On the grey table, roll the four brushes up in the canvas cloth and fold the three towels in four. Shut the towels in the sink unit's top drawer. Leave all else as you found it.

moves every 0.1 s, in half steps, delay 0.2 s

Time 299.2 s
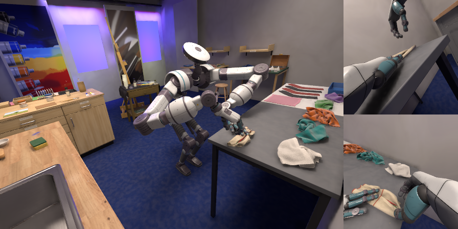C524 R584625450519595525576502435040t522528653i530588655m506588655e449617473 L608666491508590457484544588035t573372592i538322619m506311626e688571586

R499496488504500502500 L502484500
R497492480506498502500 L504468502e503462510
R498490472508498503500 L510454507e503454518
R497486464510498503500 L531452518i500497498e519450547
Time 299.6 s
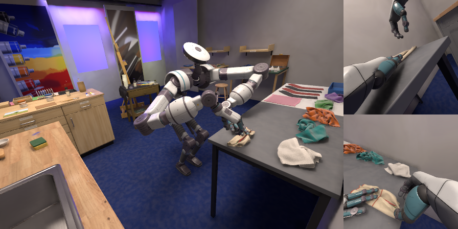C524 R584624448518594528577504436040t522528653i530588655m506588655e450617473 L608662492508590458483543589033t573372592i538327624m506311626e688568587

R497482460510496503500 L554462530i500495496e525462570
R497484460512496505500 L569478539i500496496e535486593
R497480458510496505500 L571484537e542516609
R497488464510496505500 L564496537e537524601
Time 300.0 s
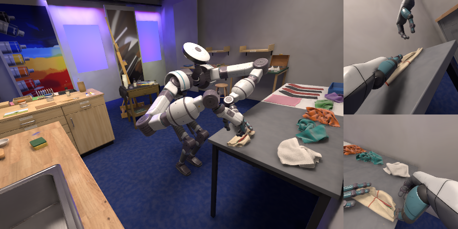C524 R583620440515592535578510438040t522528653i530588655m506588655e455616470 L618654497508591459483542589035t573372592i538323620m506311626e693561601

R498486468508498503500 L554496530i500500499e524508580
R498496478506498502500e521502489 L539500521i500500499e516508559
R497492482504498502500 L527498512i500501500e511514545
L514498507i500496495e506512525
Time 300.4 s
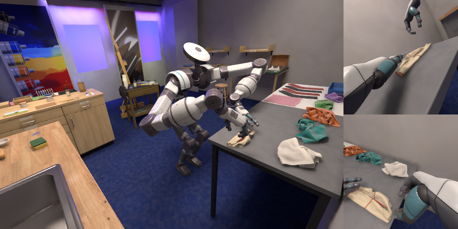C524 R583618435513590541579516441040t522528653i530588655m506588655e460617468 L628654503508591459483542589034t573372592i537326624m506311626e698564615

Le503508508
hold
Li500501500
Li500501500
